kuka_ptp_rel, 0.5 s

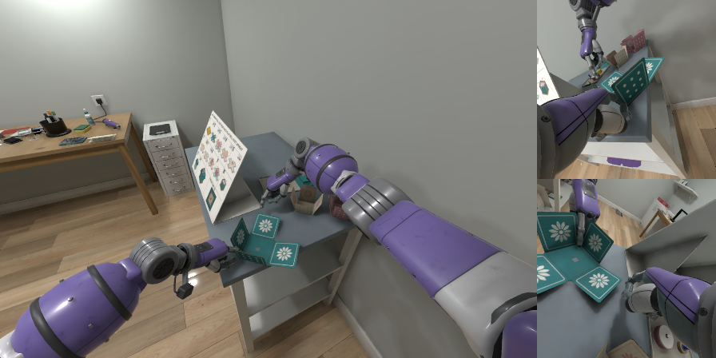R joints 88 22 -35 34 71 -78 -73, 640 -238 55, -4 -10 -99, 38 92 -10, 0, tips 32 78 95, 29 110 122, 5 40 64, -10 37 59. L joints 70 32 -68 94 57 -46 -2, 489 -4 1, -1 -11 -99, -55 83 -8, 0, tips 32 -78 94, 29 -112 120, 5 -40 64, -9 -37 59. Torso joints 428. Base. Camera 169 -29 544, 76 -27 -60, -34 -94 0

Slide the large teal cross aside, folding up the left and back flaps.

R: PTP_REL {A1 -3.01, A2 0.12, A3 0.51, A4 0.75, A5 -0.16, A6 2.32, A7 -0.58}
L: PTP_REL {A1 0.00, A2 0.02, A3 0.02, A4 0.05, A5 -0.02, A6 -0.02, A7 0.03}
L: SET_index({index_x -0.6, index_y 1.4, index_z 0.6})
